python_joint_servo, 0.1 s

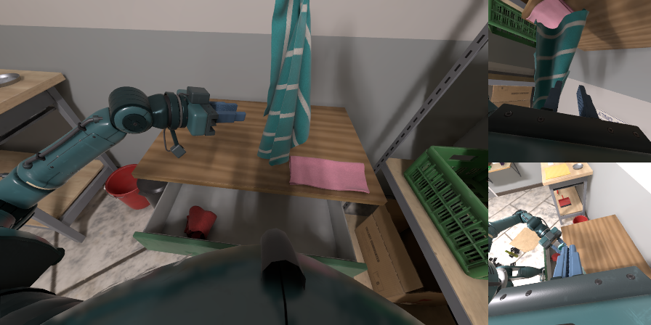R joints 109 26 -65 69 -57 82 -33, 505 -17 1294, 8 78 -62, 100 -4 7, 2. L joints 41 52 -37 128 64 -43 8, 477 86 1060, 59 -75 -30, 79 62 1, 30. Torso joints 366. Base. Camera 108 12 1293, 67 10 -73, 15 -99 0
right.servo_j([1.900, 0.453, -1.134, 1.212, -0.991, 1.425, -0.575])
right.gripper.move(0.002)
left.servo_j([0.724, 0.909, -0.641, 2.228, 1.124, -0.752, 0.145])
left.gripper.move(0.030)
torso.move(0.366)
base.move(0.000, 0.000, 0.000)

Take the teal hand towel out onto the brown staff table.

right.servo_j([1.900, 0.453, -1.134, 1.212, -0.991, 1.424, -0.574])
right.gripper.move(0.000)
left.servo_j([0.710, 0.778, -0.666, 2.236, 0.839, -0.836, 0.336])
